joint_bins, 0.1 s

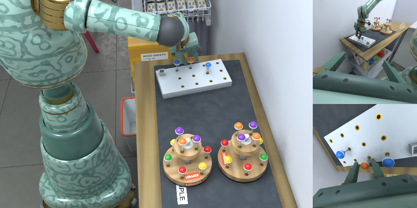R joints 77 40 -111 92 70 -66 28, 498 -239 77, 32 -7 -94, -82 47 -32, 36. L joints 5 65 -42 124 124 -27 96, 315 133 199, 27 -90 -35, -96 -20 -22, 110. Torso joints 453. Base. Camera -205 -1184 1095, 33 59 -73, 84 -54 -6

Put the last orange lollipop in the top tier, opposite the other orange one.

128 128 128 128 128 128 128 43 128 128 128 128 128 128 128 255 128 128 128 128
